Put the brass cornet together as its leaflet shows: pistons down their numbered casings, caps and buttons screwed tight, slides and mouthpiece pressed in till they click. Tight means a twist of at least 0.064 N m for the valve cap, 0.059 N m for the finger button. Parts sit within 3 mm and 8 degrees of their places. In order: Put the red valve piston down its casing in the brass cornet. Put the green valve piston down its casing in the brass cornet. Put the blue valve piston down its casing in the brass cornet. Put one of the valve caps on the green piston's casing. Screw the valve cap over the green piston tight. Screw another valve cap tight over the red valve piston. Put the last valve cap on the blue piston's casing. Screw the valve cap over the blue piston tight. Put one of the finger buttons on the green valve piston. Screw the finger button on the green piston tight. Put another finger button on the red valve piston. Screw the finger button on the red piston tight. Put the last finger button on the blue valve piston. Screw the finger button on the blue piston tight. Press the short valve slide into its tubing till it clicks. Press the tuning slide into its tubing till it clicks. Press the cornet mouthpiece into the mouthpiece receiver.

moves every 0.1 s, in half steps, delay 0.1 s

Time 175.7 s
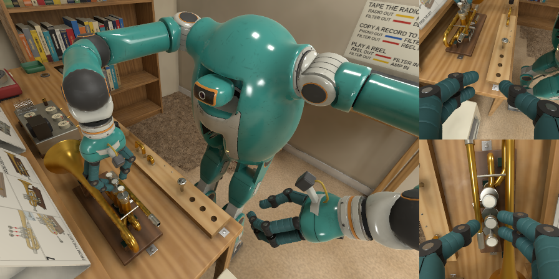C540 R451607339500600501431500428022t500480646i512519647m488519647e421556407 L531595311437564543556500583027t500521646i512479647m488474647e632556326

R438502534
R457500486i500494499
R508500449i500497499
R547500441i500499500
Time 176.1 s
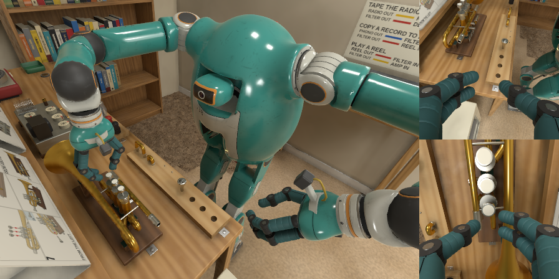C540 R441607344500600500431500428022t500480646i512519647m488519647e416557414 L531595312437564543556500583027t500521646i512479647m488474647e632556326

R559500473
R541500516
R493500553e467498541
R450500562
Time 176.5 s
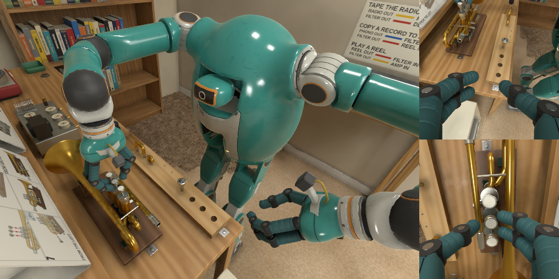C540 R451607339500600501431500428022t500480646i512519647m488519647e421557407 L531595311437564543556500583027t500521646i512479647m488474647e632556326

R440502534
R459500486
R505498447i500497499
R547500441
